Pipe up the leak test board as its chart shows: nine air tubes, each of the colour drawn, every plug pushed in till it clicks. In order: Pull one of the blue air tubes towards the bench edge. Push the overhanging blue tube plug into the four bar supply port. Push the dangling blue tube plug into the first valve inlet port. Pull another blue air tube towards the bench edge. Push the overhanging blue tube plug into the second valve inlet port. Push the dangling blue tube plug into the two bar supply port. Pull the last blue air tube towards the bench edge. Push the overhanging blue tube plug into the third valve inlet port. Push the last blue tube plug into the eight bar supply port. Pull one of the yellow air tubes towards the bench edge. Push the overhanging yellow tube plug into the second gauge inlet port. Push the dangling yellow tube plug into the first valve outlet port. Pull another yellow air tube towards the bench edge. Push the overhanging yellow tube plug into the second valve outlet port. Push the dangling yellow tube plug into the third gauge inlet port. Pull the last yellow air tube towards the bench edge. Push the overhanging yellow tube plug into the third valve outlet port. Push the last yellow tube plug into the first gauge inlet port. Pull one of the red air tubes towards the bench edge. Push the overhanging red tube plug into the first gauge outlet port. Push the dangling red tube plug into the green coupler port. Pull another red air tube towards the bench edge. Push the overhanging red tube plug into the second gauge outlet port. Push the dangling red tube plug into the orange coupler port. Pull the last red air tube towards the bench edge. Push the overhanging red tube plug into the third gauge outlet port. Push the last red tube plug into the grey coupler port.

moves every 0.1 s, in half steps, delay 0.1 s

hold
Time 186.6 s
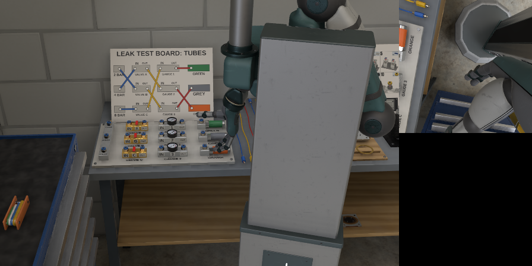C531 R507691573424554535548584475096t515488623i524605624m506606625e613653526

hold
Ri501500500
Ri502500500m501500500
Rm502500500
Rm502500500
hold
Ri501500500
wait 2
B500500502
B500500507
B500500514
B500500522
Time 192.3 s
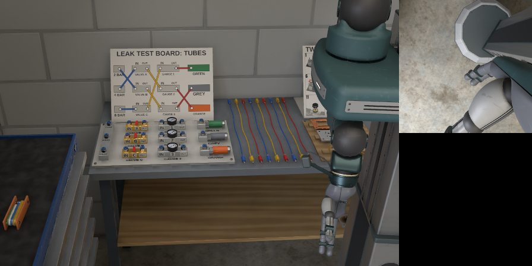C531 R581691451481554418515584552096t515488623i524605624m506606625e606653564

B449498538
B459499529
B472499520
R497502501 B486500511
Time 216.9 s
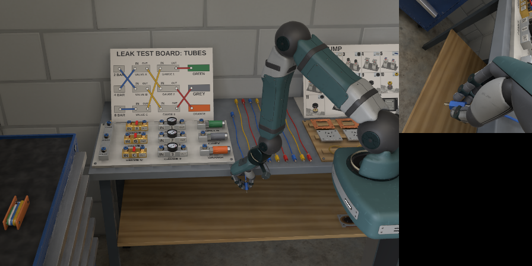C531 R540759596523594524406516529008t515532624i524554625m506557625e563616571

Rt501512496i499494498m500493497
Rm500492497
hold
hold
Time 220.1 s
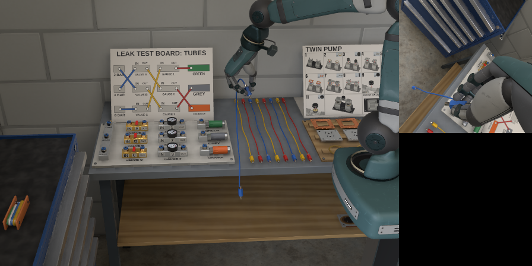C531 R533656571536591521407536500005t516534624i524553625m507556625e615575521

R489524478
hold
hold
hold
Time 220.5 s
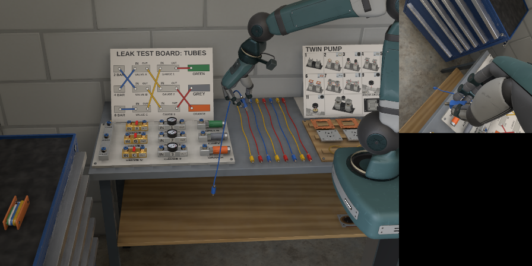C531 R531662567533592523406534496005t516534624i524553625m507556625e615575521

hold
hold
B501500500
B508500500
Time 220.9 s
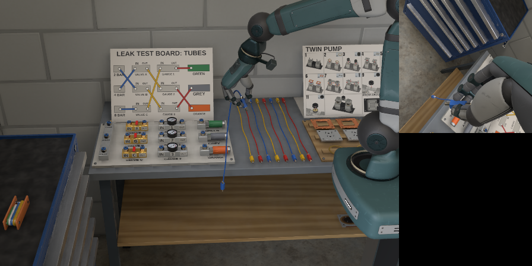C531 R531662566533592523406534496005t516534624i524553625m507556625e615575521

B519500500
B533500499
B545500497
B555500497
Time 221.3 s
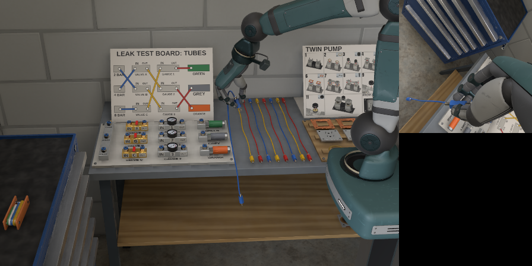C531 R524661565532592523406534496005t516534624i524553625m507556625e608575520

R497500501 B562500498
B566500498
B568500498
B566500499
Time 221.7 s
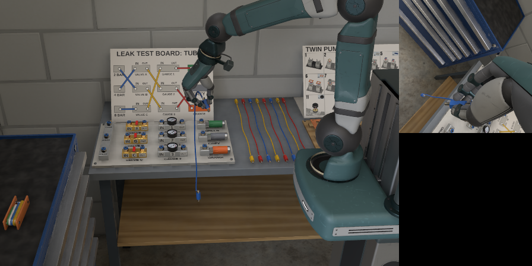C531 R496662564533592523406534496005t516534624i524553625m507556625e577575518

B561500500
B552500500
B542500500
B531500500
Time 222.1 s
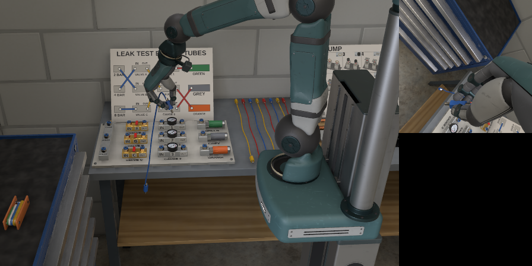C531 R472662563533592523406534496005t516534624i524553625m507556625e555575517

B517500500
hold
hold
Ri499497499m499491496
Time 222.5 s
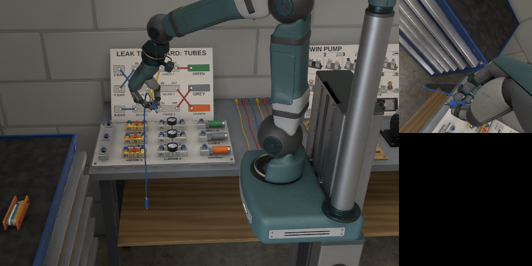C531 R466662563533592523406534496005t516534624i524553625m507556625e550575517

hold
hold
hold
hold
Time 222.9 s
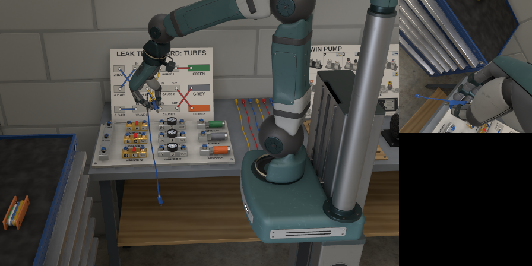C531 R466662562533592523406534496005t516534624i524554626m507556626e551575516

hold
hold
R491516509503498504500
R480534516507496508500
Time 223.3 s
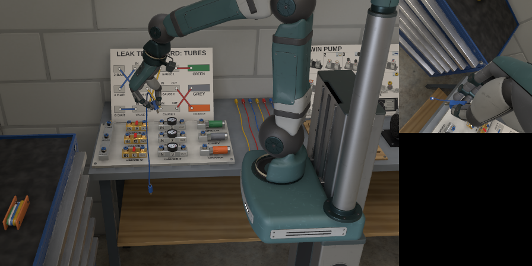C531 R466662562533592523406534496005t516534624i524554626m507556626e551575516

R467560527511496513500
R457576536514494517500
R450582545515494518500
R449580552515494518500
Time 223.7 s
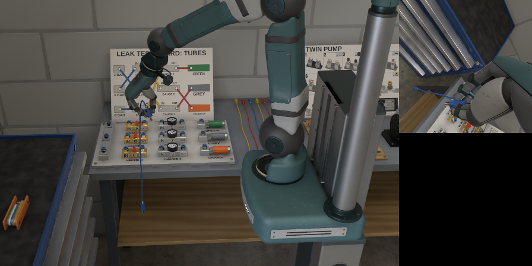C531 R460672568524592529404527495005t516534624i524554626m507556626e544575520

R447574560515496518500
R444566568515500515500
R443554578513502514500
R445546584512504511500
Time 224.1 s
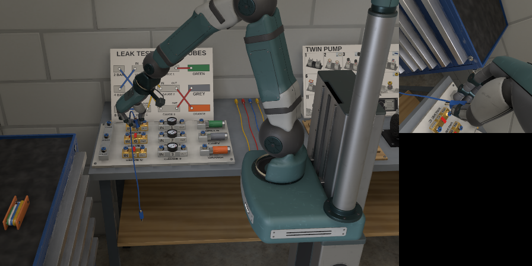C531 R449687580514591539402517495005t516534624i524554626m507556626e529579529

R444540588512504511500
R445536591510504510500
R444534593511504509500
R444532593510504508500
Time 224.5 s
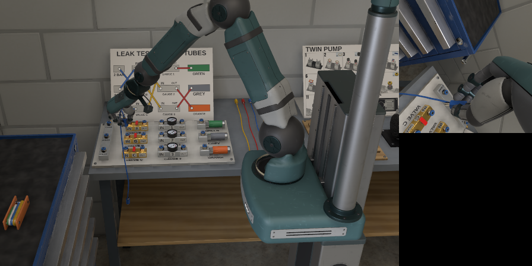C531 R436697600509588546401510500005t516534624i524554626m507556626e513589543

R444532593510504508500
R444532593510504508500
R445534591511502509500
R446534589511502509500
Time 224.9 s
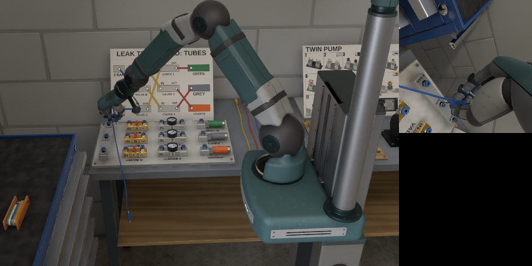C531 R426703616507586550400506502005t516534624i524554626m507556626e505598551

R451532580510502508500t500513496i498493497m499493497
R459530571509502505500
R466532557509500505500
R473538545507500504500
